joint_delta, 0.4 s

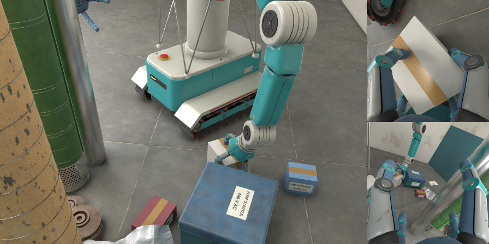R joints 24 26 -4 107 108 -76 26, 422 -121 460, -3 100 -7, 97 1 -24, 126, tips 0 -73 123, 72 0 123, 0 72 123, -72 0 123. L joints 45 64 -103 66 -7 28 104, 238 428 99, -12 -49 -86, -97 23 0, 93, tips 0 52 124, 50 0 123, 0 -54 124, -55 0 123. Torso joints 25. Camera 824 950 840, -47 -63 -61, -80 60 0

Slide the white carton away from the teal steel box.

L581465446557493422581485t500483498i472500496m500528497r530500497
